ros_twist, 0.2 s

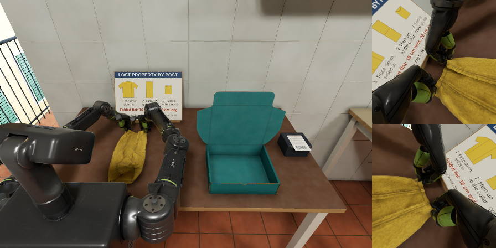R 686 -58 822, -4 -3 -100, 80 60 -5, 0, tips 16 51 120, 23 59 126, 5 54 125, -13 51 122, -27 52 110. L 685 54 832, -4 2 -100, -79 61 5, 0, tips 14 -50 120, 20 -58 125, 4 -53 123, -13 -52 122, -28 -53 109. Base. Camera -244 -305 1572, 80 1 -60, 1 -100 -1

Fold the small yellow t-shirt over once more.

right_twist: {linear: {x: 0.014, y: 0.000, z: -0.003}, angular: {x: 0.00, y: 0.00, z: 0.00}}
right_gripper: {position: 0.000}
right_thumb: {thumb_x: -0.021, thumb_y: -0.177, thumb_z: 0.087}
right_index: {index_x: 0.008, index_y: 0.111, index_z: 0.041}
right_middle: {middle_x: -0.003, middle_y: 0.078, middle_z: 0.023}
right_ring: {ring_x: 0.000, ring_y: 0.049, ring_z: 0.000}
right_little: {little_x: -0.003, little_y: 0.058, little_z: 0.000}
left_twist: {linear: {x: 0.000, y: 0.000, z: 0.000}, angular: {x: 0.00, y: 0.00, z: 0.00}}
left_gripper: {position: 0.000}
left_thumb: {thumb_x: 0.000, thumb_y: 0.000, thumb_z: 0.000}
left_index: {index_x: 0.000, index_y: 0.000, index_z: 0.000}
left_middle: {middle_x: 0.000, middle_y: 0.000, middle_z: 0.000}
left_ring: {ring_x: 0.000, ring_y: 0.000, ring_z: 0.000}
left_little: {little_x: 0.000, little_y: 0.000, little_z: 0.000}
cmd_vel: {linear: {x: 0.000, y: 0.000}, angular: {z: 0.00}}
